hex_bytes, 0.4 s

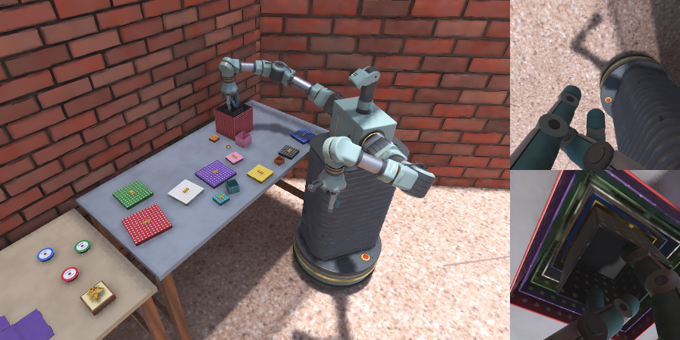R -149 946 1714, 2 100 -3, 77 -3 -63, 50, tips 0 34 130, 32 17 156, -25 14 156. L 255 851 830, 0 100 0, -87 0 49, 32, tips 0 -34 130, 16 -14 157, -15 -7 155. Base. Camera 1936, 0 64 77, 100 1 0

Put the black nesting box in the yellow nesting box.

7FE7FF8998008008007D6800800800800800800800800800800800800800800800C5A800800800800800800800800800800800800
